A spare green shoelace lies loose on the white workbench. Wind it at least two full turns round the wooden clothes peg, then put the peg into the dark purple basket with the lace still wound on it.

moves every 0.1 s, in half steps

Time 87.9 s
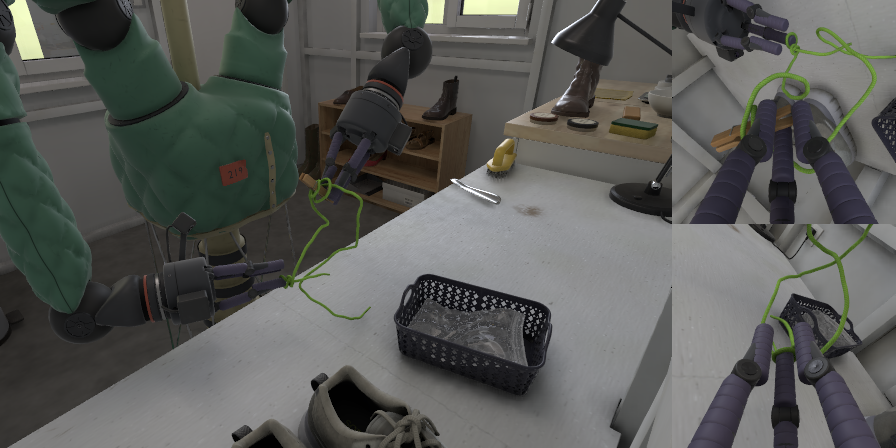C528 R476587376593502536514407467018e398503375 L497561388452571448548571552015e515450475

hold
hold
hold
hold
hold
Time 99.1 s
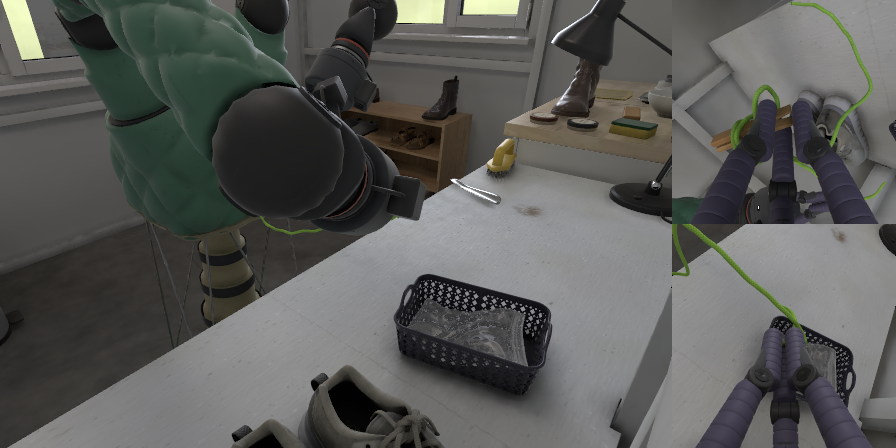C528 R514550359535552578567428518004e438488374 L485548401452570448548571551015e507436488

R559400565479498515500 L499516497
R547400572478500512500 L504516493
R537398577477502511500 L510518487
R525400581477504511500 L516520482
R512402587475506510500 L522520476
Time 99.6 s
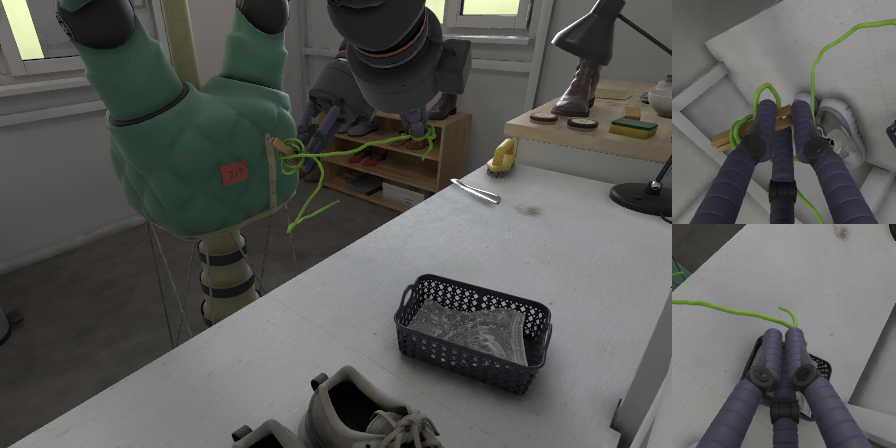C528 R523530374530567568574438528004e440466385 L487552398452570448548571551015e509439484

R497406592474508508500 L528520470
R478416597472512504500e436376576 L533522466
R459428600472514499500e415380579 L537522464
R440448597474516496500 L538518465
R428466594478518493500 L536516466
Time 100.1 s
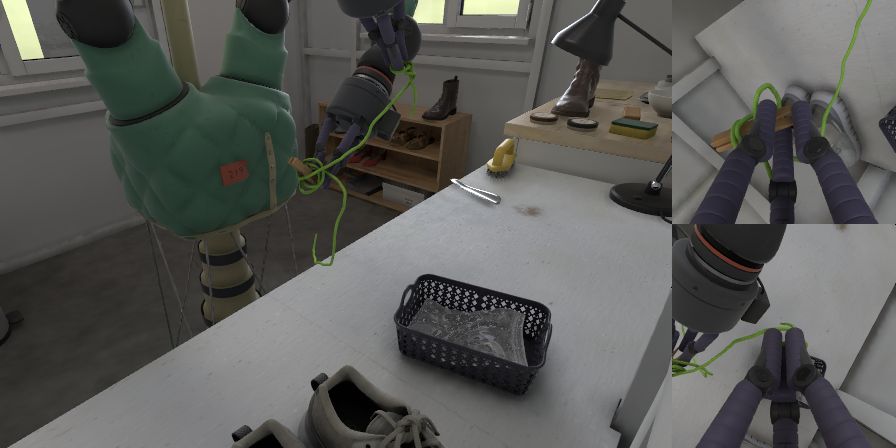C528 R517516393535578551577445532004e425440401 L494557391452570448548571551015e513445478

R415488588480518490500 L532512471
R408506584485518486500 L529508473
R403528574489518484500 L527506475
R402548564493516481500 L527506475
R406566550497516479500 L529504476
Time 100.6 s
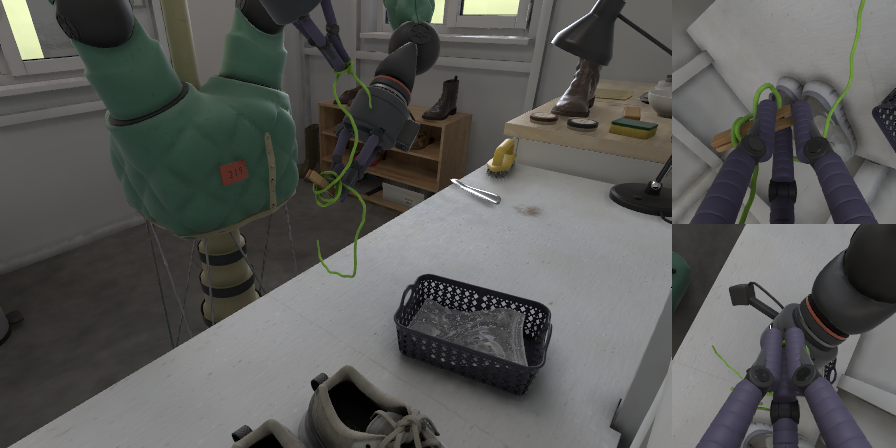C528 R498520408550578538574439527004e400430417 L500559385452570448548571551015e515450474

R411582537499514478500 L528504477
R418592522502512478500 L525504478
R423600511504510479500 L523502479
R428604498505510477500 L521502482
R433606487507508478500 L518502486
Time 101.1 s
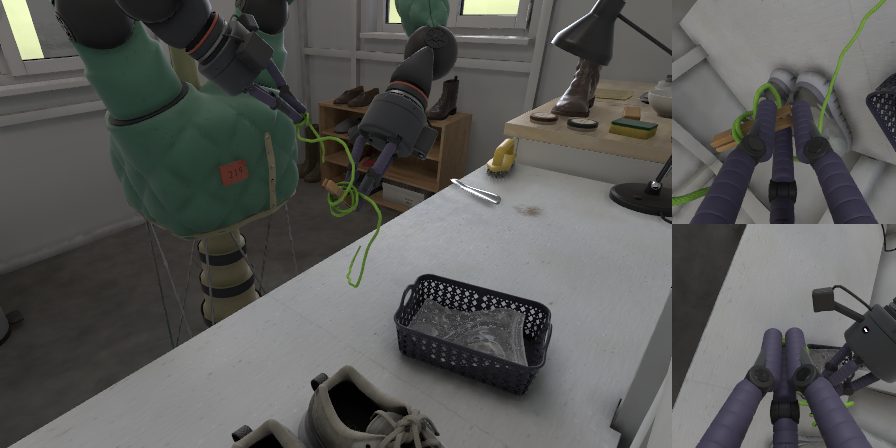C528 R482540411565567536565427519004e390436422 L505561381452570448548571551015e517454471

R439606474509506477500 L515500488
R443606462511502479500 L511498490
R450604452513500480500 L507498493
R454600445514498481500
R461590441516498482500 L503498499
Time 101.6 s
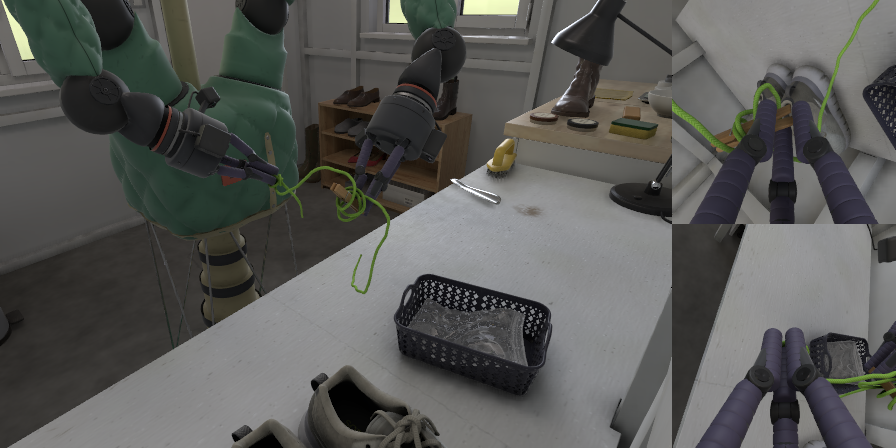C528 R472561402574553541554416511004e393452410 L507561379452570448548571551015e518455470

R471580440514498485500
R481562448512496489500
R489546458510496492500
R494526475
R497512489
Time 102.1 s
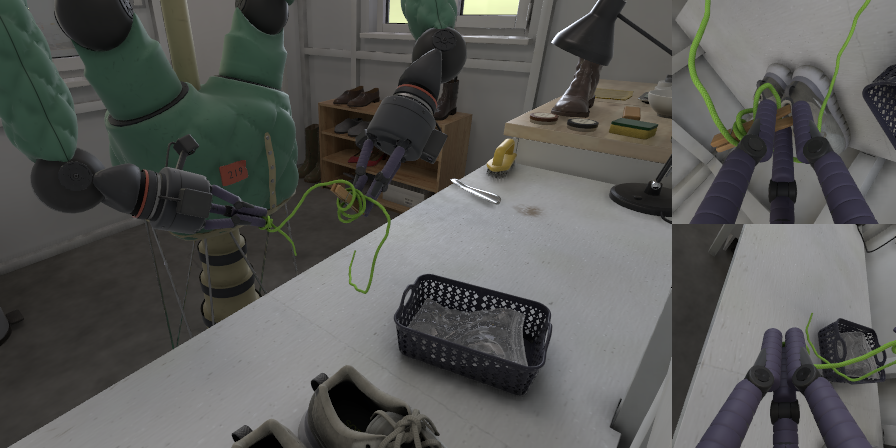C528 R468572392576544547547412506004e395467396 L507561379452570448548571551015e518456470

hold
hold
hold
L499496502
hold
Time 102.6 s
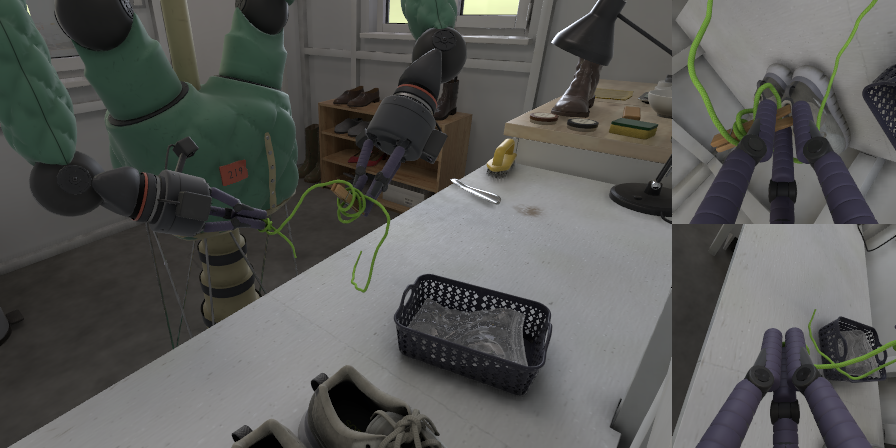C528 R468573392577544547547412506004e395468395 L507561379452570448548571551015e518456470

hold
hold
hold
hold
hold
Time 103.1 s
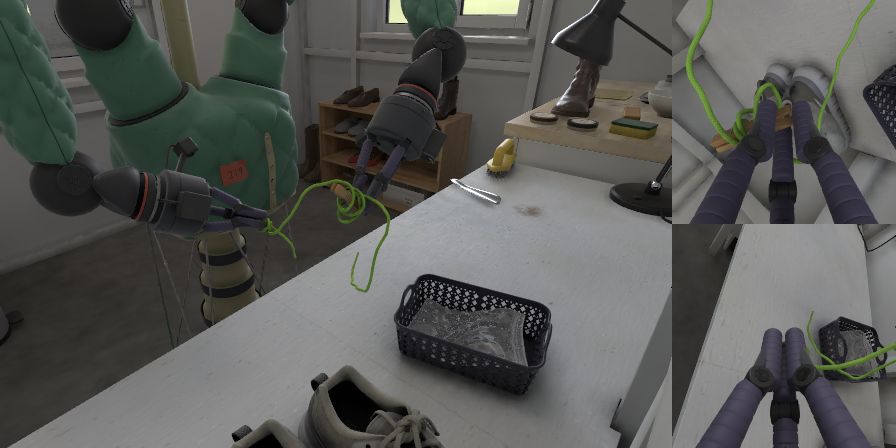C528 R468573392577544547547412506004e395468395 L507561379452570448548571551015e518456470

hold
hold
hold
hold
hold
hold
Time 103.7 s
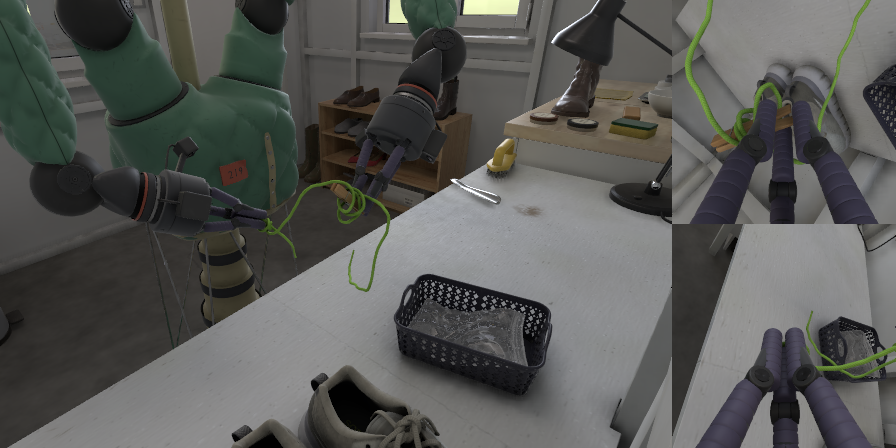C528 R468573392577544547547412506004e395468395 L507561379452570448548571551015e518456470

hold
hold
hold
hold
hold
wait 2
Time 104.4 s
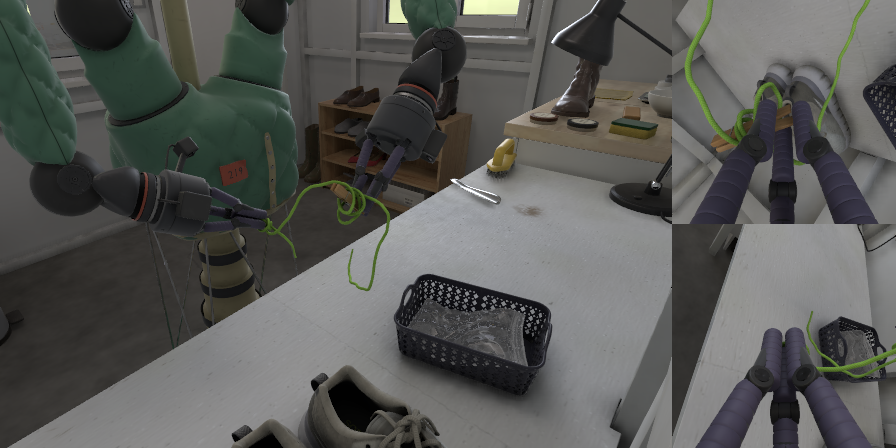C528 R468573392577544547547412506004e395468395 L507561379452570448548571551015e518456470

hold
hold
hold
hold
hold
hold
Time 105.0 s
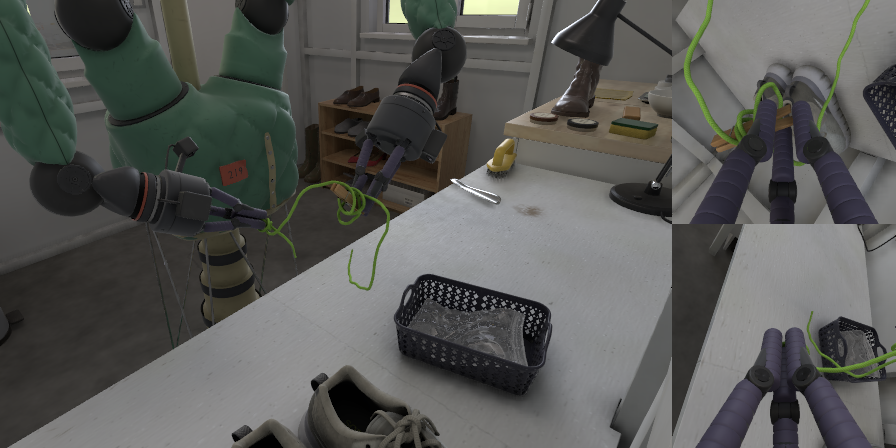C528 R468573392577544547547412506004e395468395 L507561379452570448548571551015e518456470

hold
hold
hold
hold
hold
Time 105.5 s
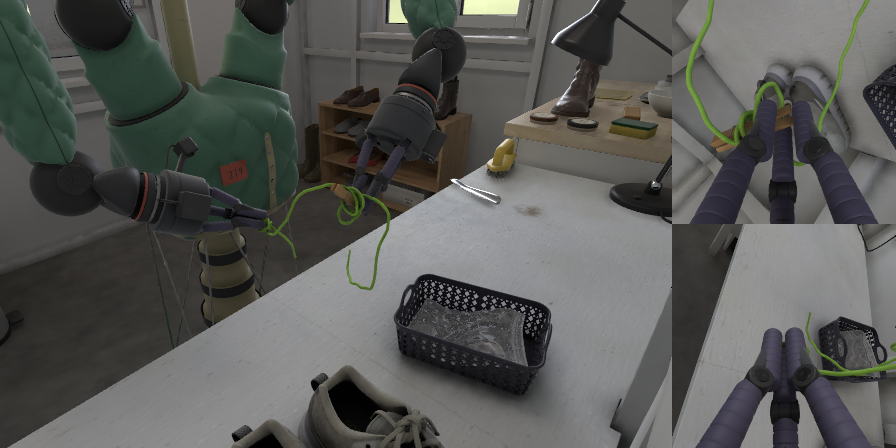C528 R468573392577544547547412506004e395468395 L507561379452570448548571551015e518456470

hold
hold
hold
hold
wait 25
R489508491504498498500 L497492505
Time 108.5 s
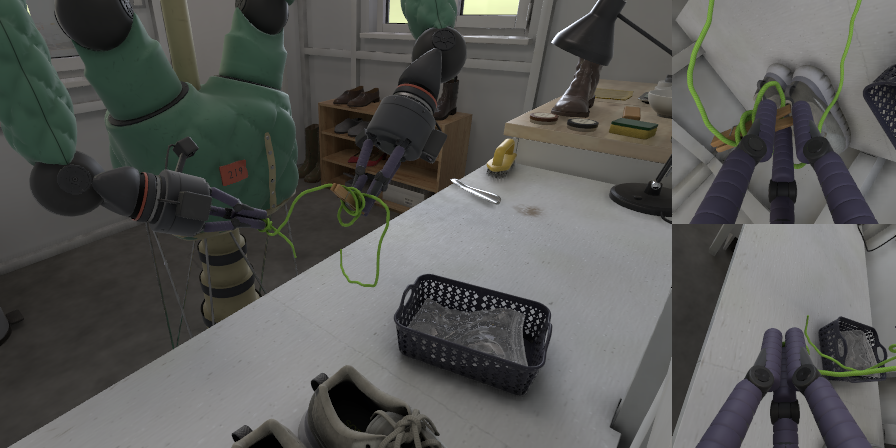C528 R468573392577544547547412506004e395468395 L507561379452570448548571551015e518456470

R480520476508496495500e499544476 L494484510
R475532449514490492500e504576455 L485468521
R480536426520486491500 L478452531
R494534411523482493500 L471446539
R511528403521480497500 L469448542
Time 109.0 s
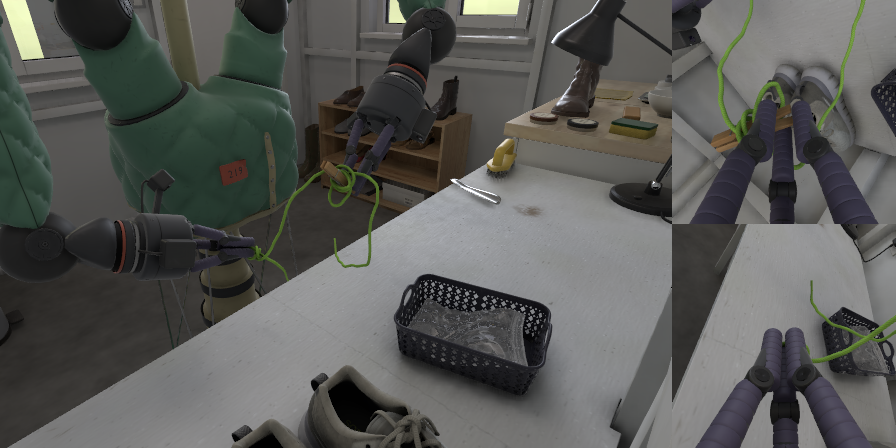C528 R465579379574534558543410498004e396482386 L503554383452570447548571551015e516449474

R533518401519478500500 L467456541
R556506403516476505500 L467464541
R575492413514474508500 L462472542
R589474426509474512500 L457478546
R596456444505476515500 L452484548
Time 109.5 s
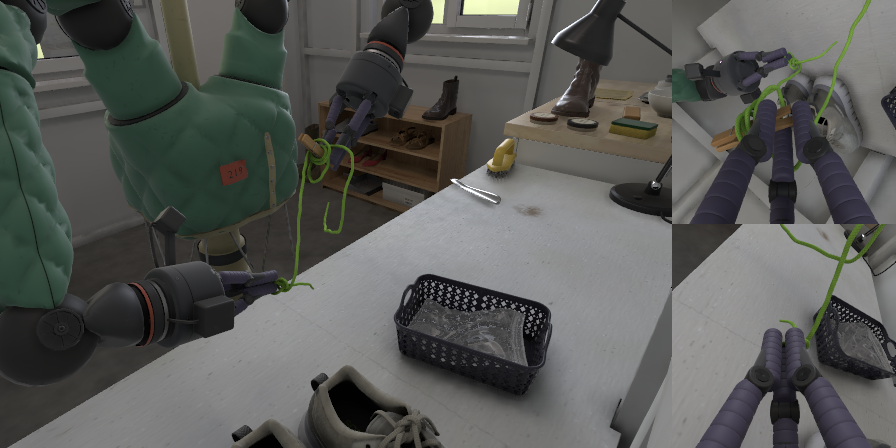C528 R478579360561530574547412497004e410499373 L496548391452570447548571551015e512441481

R600438463501478517500 L454488547
R601426478497480520500 L461490540
R601418490495482520500 L472494530
R600416498492484521500 L482498517
R600416506488486519500 L487506506
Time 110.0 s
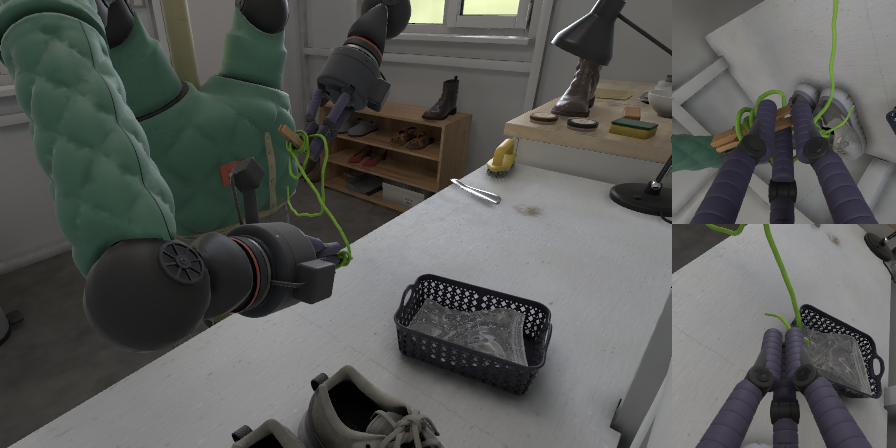C528 R498565356545540580559420507004e427499371 L489547397452570447548571551015e509437486

R595414517486488519500 L491512499
R588410529483490520500e564452530 L492518495
R577406543478492520500e551432539 L493520496500500500500
R564402556477496519500 L495520497
R551400569475498517500 L499520497
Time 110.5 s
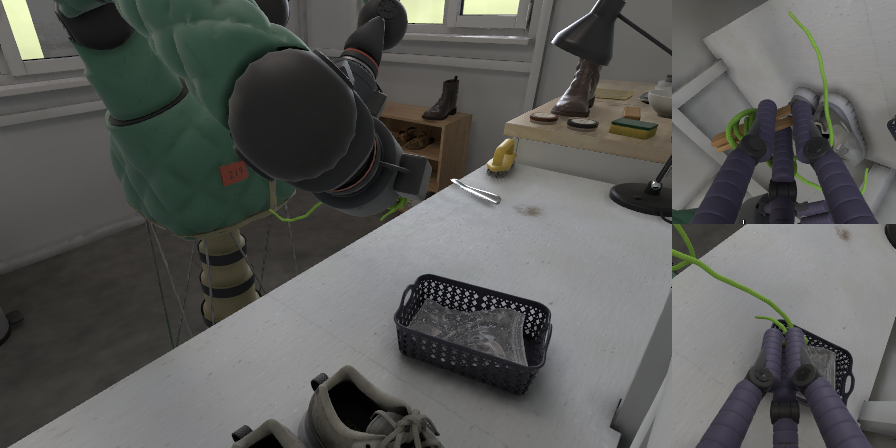C528 R515547362534556576569430521004e439487378 L488551396452570448548571552015e509440483

R538400575473502516500 L506518494
R525400581473504514500 L514520490
R511402585472506511500 L519520484
R495408588471510508500 L525520478
R477416594469512504500e430364579 L530520474
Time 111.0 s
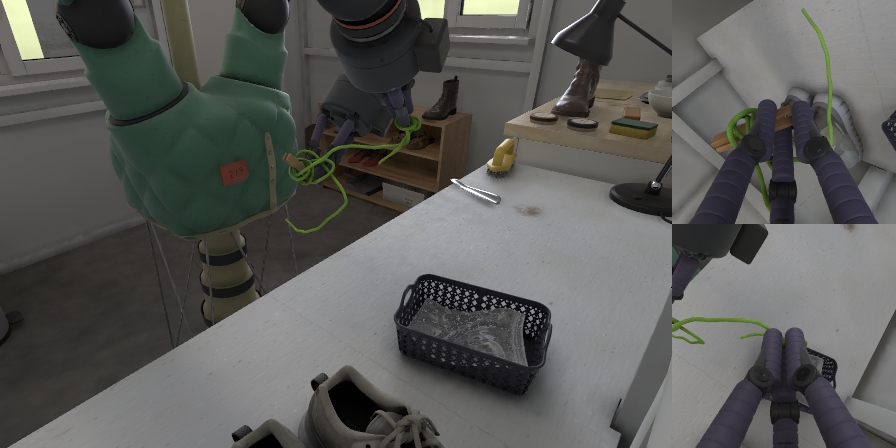C528 R518528379531572562576442530004e435461392 L492556393452570448548571552015e511444480

R458432594471516501500e412368577 L531518472
R440450592474518496500e397380575 L530514474
R426472588477518491500 L530512474
R414494585481520486500 L526510476
R407516579484520483500 L523508479
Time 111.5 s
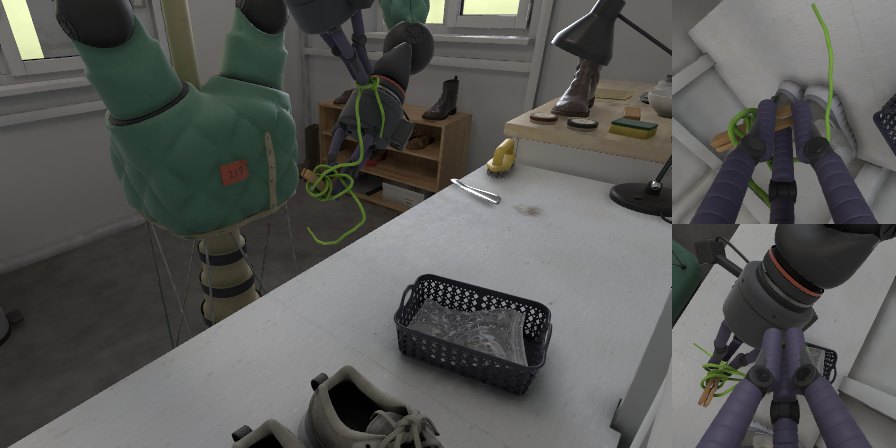C528 R506521396542579544577443530004e413438408 L498560387452570448548571552015e515449475

R405540570488518481500 L522506480
R408560558494518480500 L521504482
R413578542498516477500 L521504482
R419590528501514475500 L521504482
R425600515504512474500 L518502486
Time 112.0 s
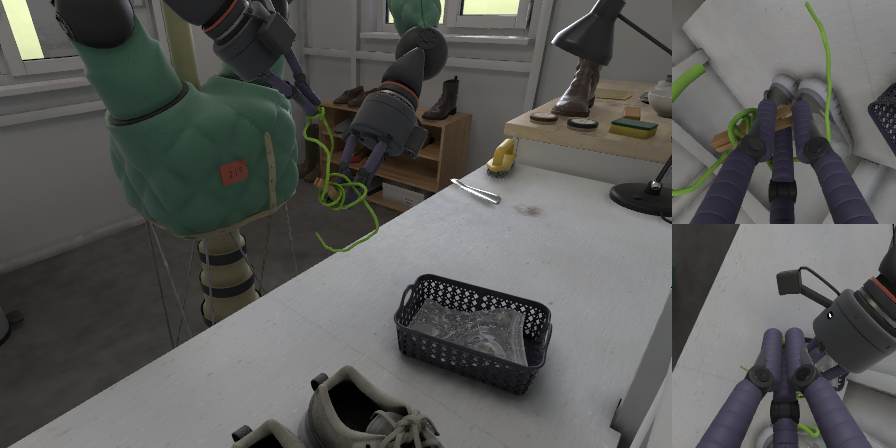C528 R488535406559572536569432523004e394436420 L502561383452570448548571552015e516453472

R432604500509510475500 L517502487
R440608486511508474500 L514500490
R446608473513504475500 L511500490
R453606462516502475500 L510500492
R460600451516500477500 L509498494
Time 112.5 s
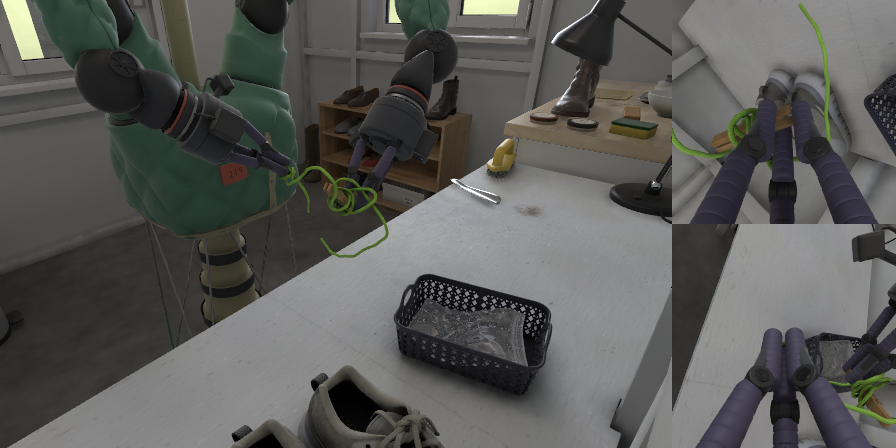C528 R477557401572557540557419513004e394450414 L505562381452570448548571552015e517455471

R470590446517498480500
R479576447515496483500 L504496498
R487556457512496489500
R492538467508498491500
R495520481
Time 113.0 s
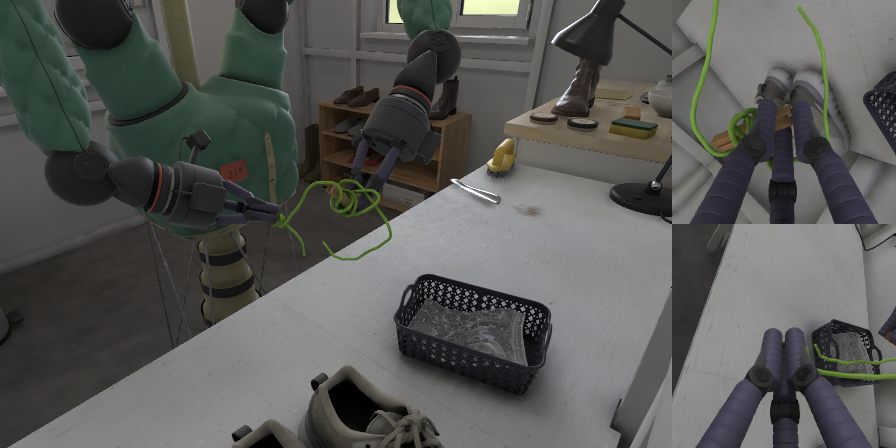C528 R473571392577545546548412505004e397467398 L505562380452570448548571552015e518455470

hold
R500500500
hold
hold
hold
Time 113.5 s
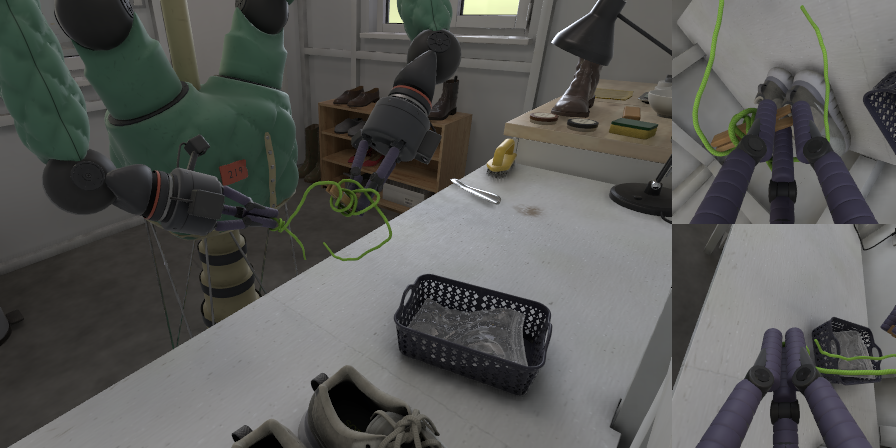C528 R473572391577544546547412505004e397469397 L505562380452570448548571552015e518455470

hold
hold
hold
hold
hold
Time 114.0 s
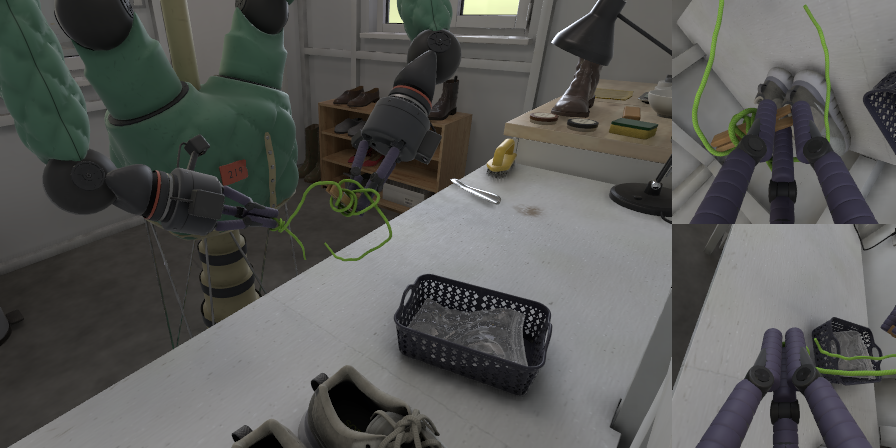C528 R473572391577544546547412505004e397469397 L505562380452570448548571552015e518455470

hold
hold
hold
hold
hold
hold
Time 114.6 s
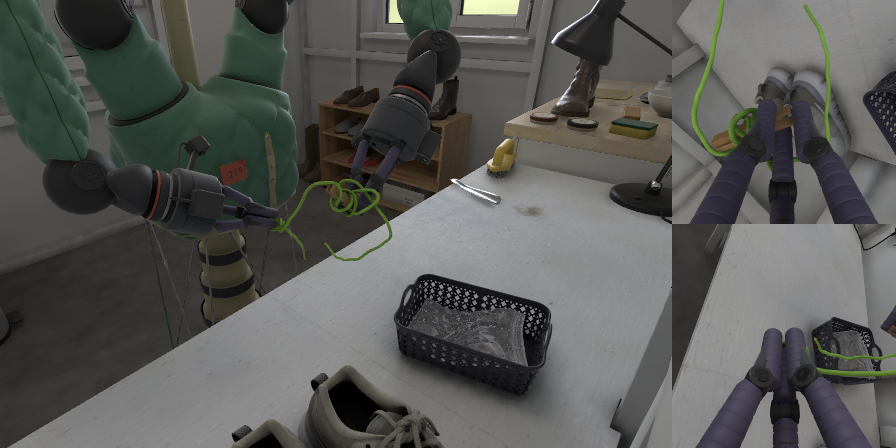C528 R473572391577544546547412505004e397469397 L505562380452570448548571552015e518455470

hold
hold
hold
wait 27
R497508508 L504500500500492500500
R497522512499500502500 L508504498503484499500
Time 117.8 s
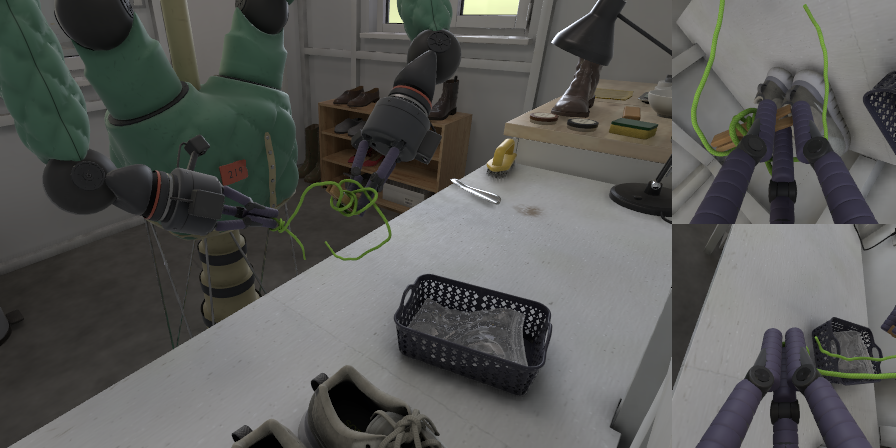C528 R473572391577544546547412505004e397469397 L506562380452570447548571552015e518455471

R496538518499502502500 L515508498503474499500
R493546519e503528483 L521512497504466498500
R489546517496504502500e502526482 L525514497504460498500
R488538509 L525516497506456499500
R489524495496504502500 L525516497507454497500
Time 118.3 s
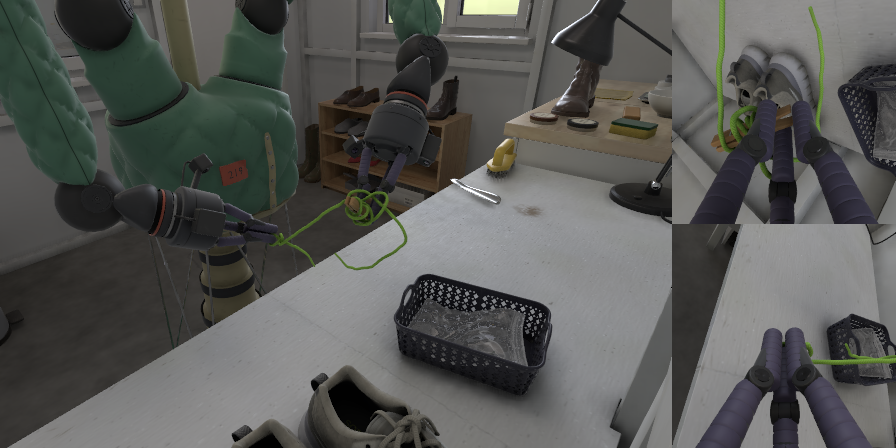C528 R471581394577545544548413506004e397474394 L510565379466572440535569564015e516455472

R490514482496504502500 L526518495507454497500
R492506474496504502500 L528518496507456497500
R496500469496504502500 L528520496507456497500
R499498464496504502500 L526520495507456497500
R499494460 L526520495507456497500
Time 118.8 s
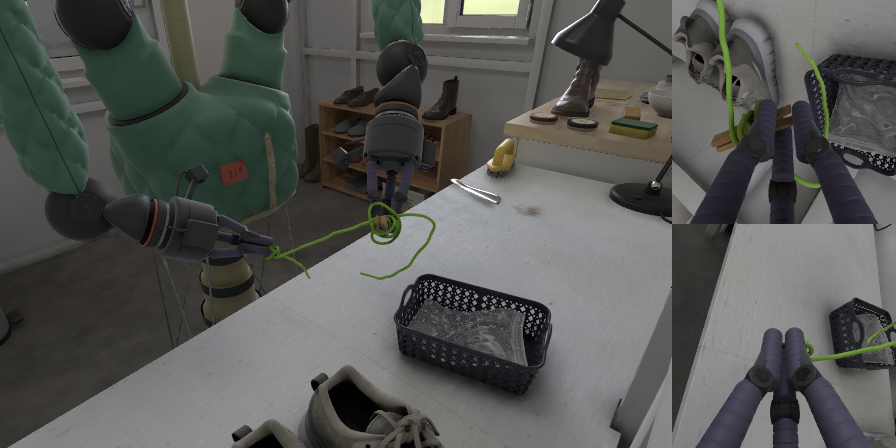C528 R470583388578547541550413506004e397476393 L515569377487576436514565574015e512456472

R500492458496502502500 L524520496509456501500
R504490455496504502500 L525522497511456502500
R507488450 L524522496512456503500
R510488450496504502500 L525522494512458503500
R512490446 L525522494514458504500
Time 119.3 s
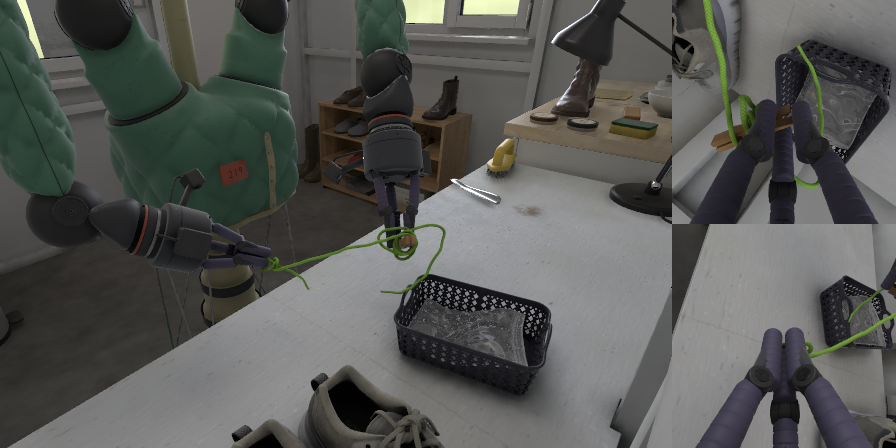C528 R471582379578549539551414507004e397476390 L520574375505580441489559580015e507460470

R517490442494504501500 L523522493514458504500e487520468
R521494440 L523522493515456502500
R525494438496504502500 L522524495513458501500
R524496442496504502500 L520522494512460503500
R524496446 L519520495511464502500
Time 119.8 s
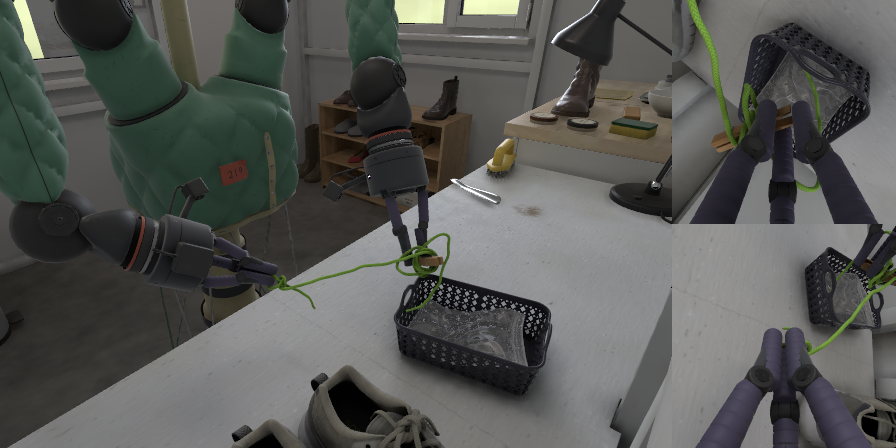C528 R475581366578551536552415508004e400478387 L525580373519586453465551578015e504465463

R522498457497504501500 L517514496509472501500
R517498468 L511510497506480501500
R512498481 L506504499504488500500
hold
hold
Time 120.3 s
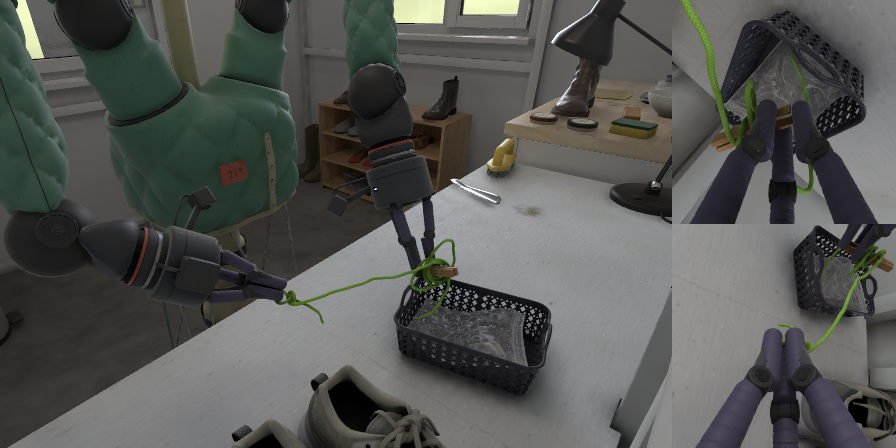C528 R478581359578552534553415508004e402480384 L528582372525588460453547575015e503467459

L501496503
hold
hold
hold
hold
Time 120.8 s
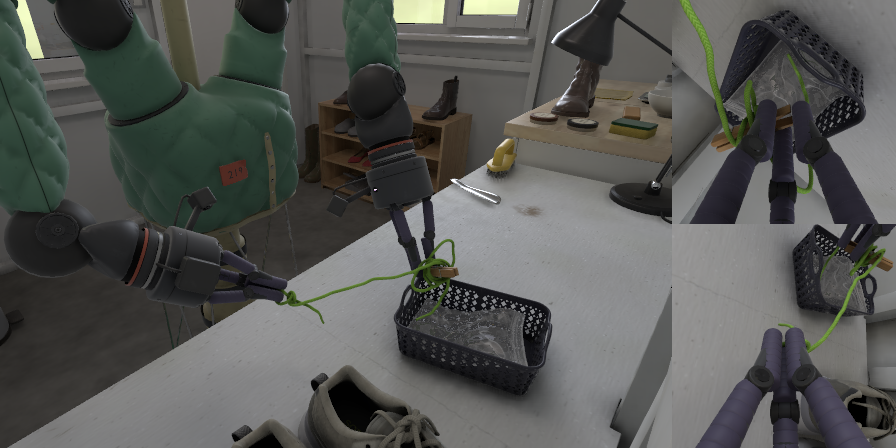C528 R479581359578552534553415508004e402480384 L528582372525588460453547575015e503467459

hold
hold
hold
hold
hold
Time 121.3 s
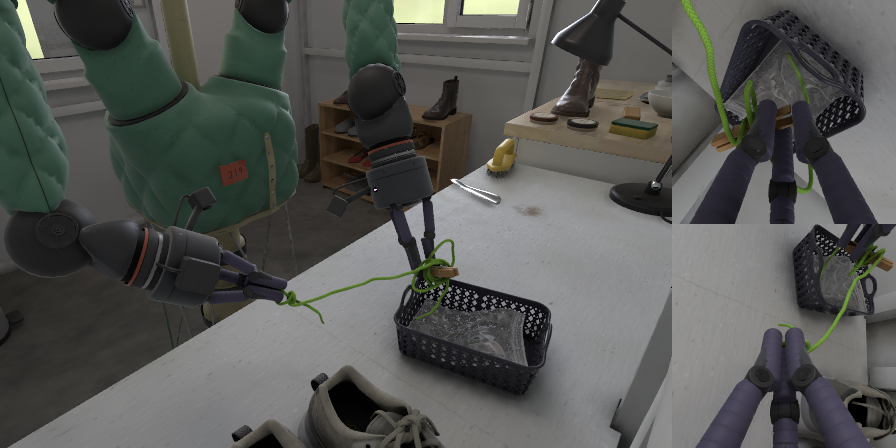C528 R479581359578552534553415508004e402480384 L528582372525588460453547575015e503467459

hold
hold
hold
hold
hold
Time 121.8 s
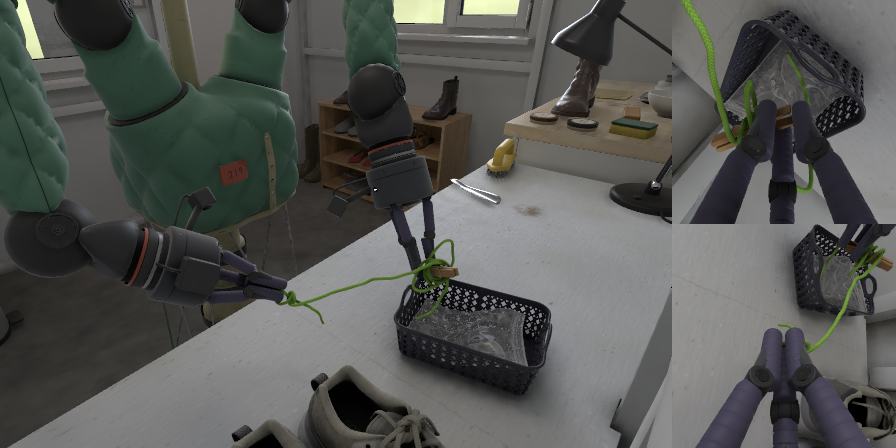C528 R479581359578552534553415508004e402480384 L528582372525588460453547575015e503467459

hold
hold
hold
hold
hold
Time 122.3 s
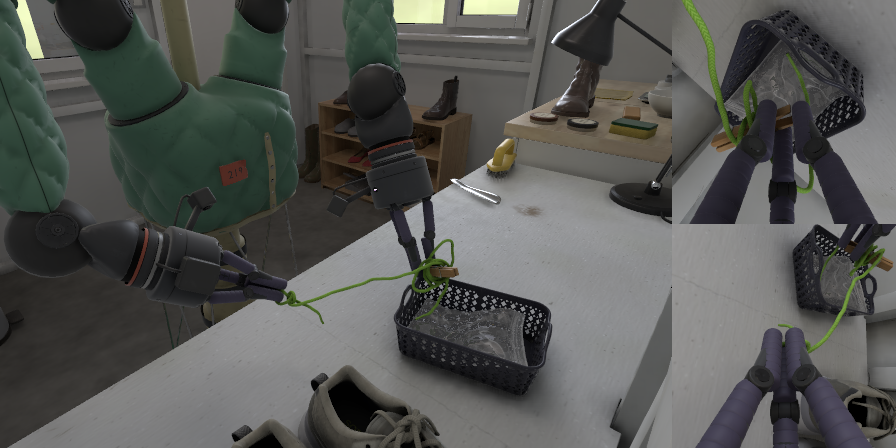C528 R479581359578552534553415508004e402480384 L528582372525588460453547575015e503467459

hold
hold
hold
hold
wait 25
R506494509496504500500 L509508501503500502500
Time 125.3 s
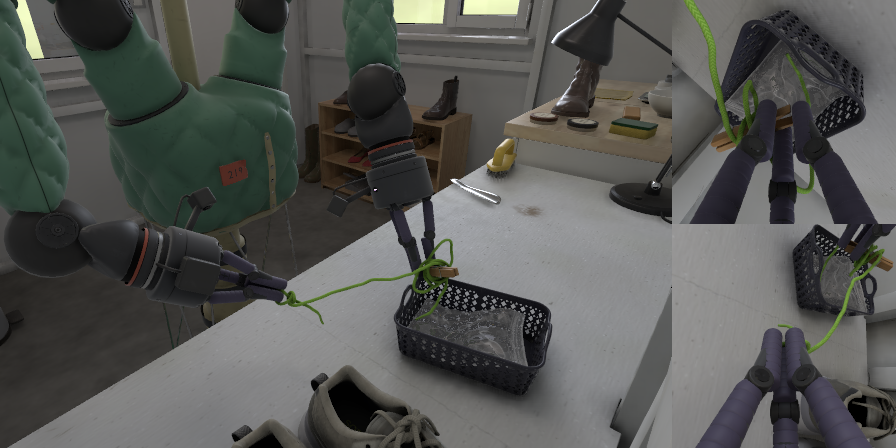C528 R479581359578552534553415508004e402480384 L528582372525588460453547575015e503467459

R513492513492510497500 L517522499507500504500
R528490520488518497500 L531542496512498507500
R542488524485524498500 L539556494517498511500
R555482522483528497500 L546564491524500515500
R564478518483530497500 L546566491531500519500
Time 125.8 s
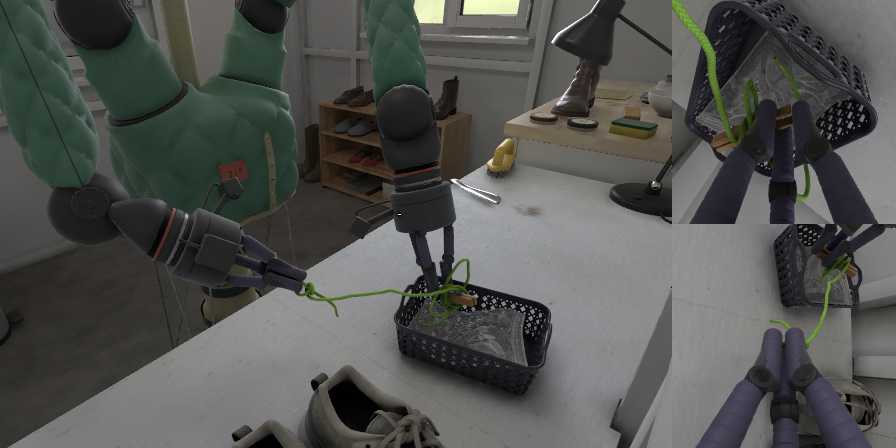C528 R486579362583553518552415508004e403476390 L535592371519594471450534579015e509474452

R565478512483528497500 L539562491531500522500
R562480506485524498500e525490532 L530554493530500521500
R553482502488518497500e523494519 L522542495524500518500
R539486501492514497500e520494505 L515528495518502513500
R523490500 L508516498
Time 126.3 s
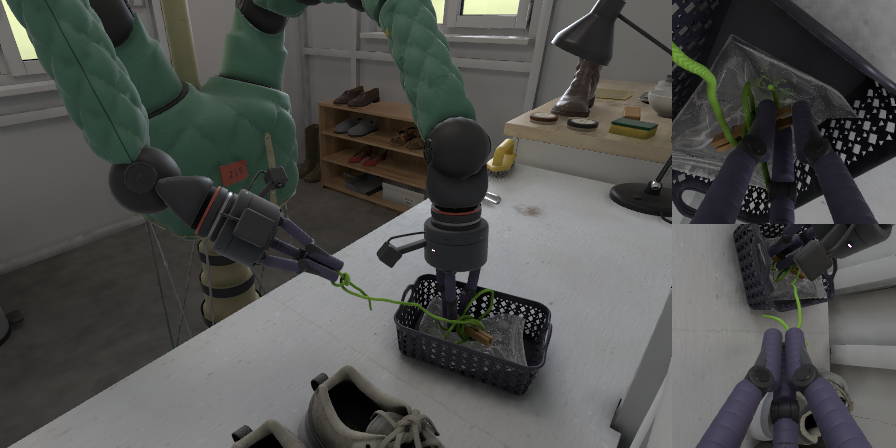C528 R497576363585552501552415508004e407473397 L541602369507599489447513584015e512491444

hold
hold
R501496503
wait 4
R502494501
hold
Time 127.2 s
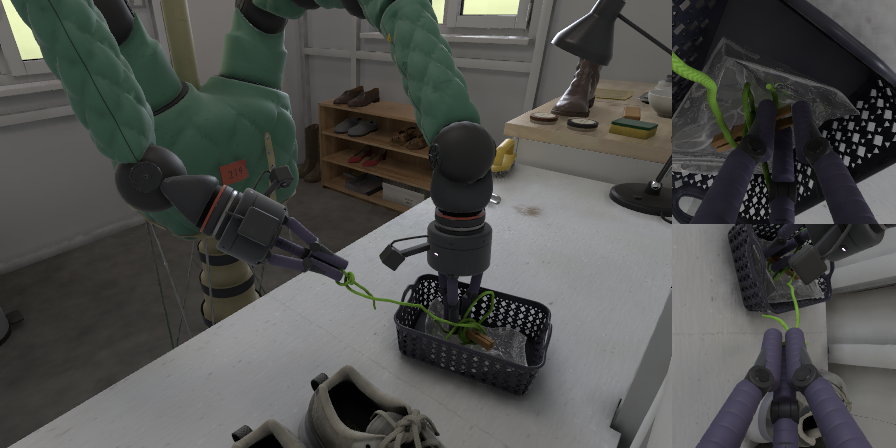C528 R498576363586552500552415508004e408473397 L541603369506599490447511584015e512494443

hold
hold
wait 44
L500496504502500501500
L501498503505500503500
L501498503508500505500
